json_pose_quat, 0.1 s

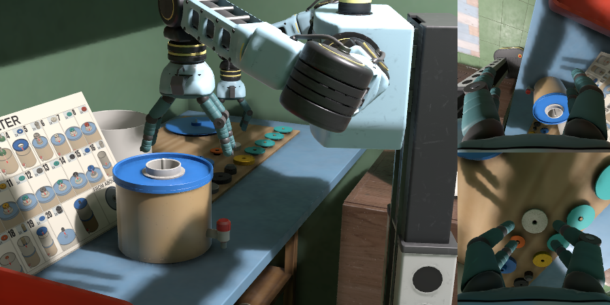R 327 -589 78, 0 0 -100, -98 -17 0, 57, tips 18 -37 131, 19 37 131, -19 37 131, -19 -37 131. L 329 283 297, 0 0 -100, 100 -5 0, 112, tips 18 66 131, 19 -66 131, -19 -66 131, -19 66 131. Base. Camera 182 1366 640, 7 -95 -31, -100 -8 1
{"right": {"position": [0.327, -0.589, 0.078], "rotation": [0.001, -0.766, 0.643, 0.003], "gripper": 0.057, "thumb": [0.018, -0.037, 0.131], "index": [0.019, 0.037, 0.131], "middle": [-0.019, 0.037, 0.131], "ring": [-0.019, -0.037, 0.131]}, "left": {"position": [0.329, 0.283, 0.297], "rotation": [0.000, 0.726, 0.688, -0.002], "gripper": 0.112, "thumb": [0.018, 0.066, 0.131], "index": [0.019, -0.066, 0.131], "middle": [-0.019, -0.066, 0.131], "ring": [-0.019, 0.066, 0.131]}, "base": [0.000, 0.000, 0.000]}

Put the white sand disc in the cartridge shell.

{"right": {"position": [0.325, -0.590, 0.043], "rotation": [-0.002, -0.766, 0.643, 0.002], "thumb": [0.019, -0.037, 0.131]}, "left": {"index": [0.019, -0.067, 0.131], "ring": [-0.019, 0.066, 0.132]}}
